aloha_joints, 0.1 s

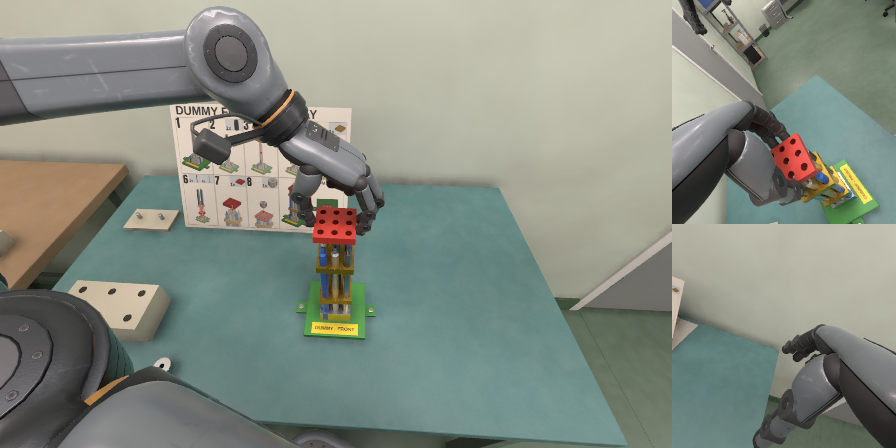R joints 7 126 22 112 132 -60 29, 503 -257 430, -5 26 -97, 99 17 0, 96, tips 17 -13 122, 29 106 123, 6 107 125, -18 107 121. L joints 84 105 -74 130 -49 55 144, 375 133 275, -2 0 -100, -32 95 0, 53, tips 16 -13 124, 27 -82 124, 6 -82 125, -14 -43 56. Torso joints 569. Base. Head 22 47. Camera 124 30 563, 63 26 -74, 38 -93 0
[1.469, 1.837, -1.290, 2.266, -0.862, 0.968, 2.519, 0.55, 0.016, -0.013, 0.124, 0.027, -0.082, 0.124, 0.006, -0.082, 0.125, -0.014, -0.043, 0.056, 0.127, 2.194, 0.382, 1.948, 2.298, -1.053, 0.501, 1.00, 0.017, -0.013, 0.122, 0.029, 0.106, 0.123, 0.006, 0.107, 0.125, -0.018, 0.107, 0.121, 0.569, 0.000, 0.000, 0.000, 0.387, 0.828]

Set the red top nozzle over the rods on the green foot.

[1.465, 1.817, -1.294, 2.250, -0.867, 0.980, 2.523, 0.39, 0.017, -0.029, 0.122, 0.026, -0.072, 0.124, 0.006, -0.075, 0.123, -0.014, -0.043, 0.056, 0.127, 2.195, 0.382, 1.949, 2.298, -1.053, 0.502, 1.00, 0.017, -0.013, 0.122, 0.029, 0.106, 0.124, 0.006, 0.107, 0.125, -0.018, 0.107, 0.121, 0.569, 0.000, 0.000, 0.000, 0.385, 0.828]
